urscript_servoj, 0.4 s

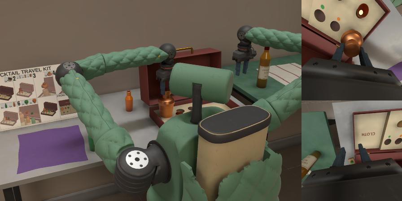R joints 32 123 -23 118 120 -87 12, 453 -636 240, 0 0 -100, 0 100 0, 40. L joints 109 6 -88 100 -71 90 -73, 582 -246 178, 0 0 -100, -22 98 0, 44. Torso joints 449. Base. Camera -773 709 956, 75 -48 -45, -54 -84 0
servoj([0.5565, 2.1497, -0.4076, 2.0679, 2.0968, -1.5197, 0.2108]) # right
rq_move(161) # right
servoj([1.9024, 0.1032, -1.5364, 1.7503, -1.2384, 1.5713, -1.2670]) # left
rq_move(152) # left
set_torso([0.449])
set_base([0.000, 0.000, 0.0000])

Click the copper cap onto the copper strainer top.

servoj([1.8914, 0.1042, -1.5452, 1.7569, -1.2510, 1.5627, -1.2641]) # left
rq_move(175) # left
set_base([0.000, 0.000, 0.0001])
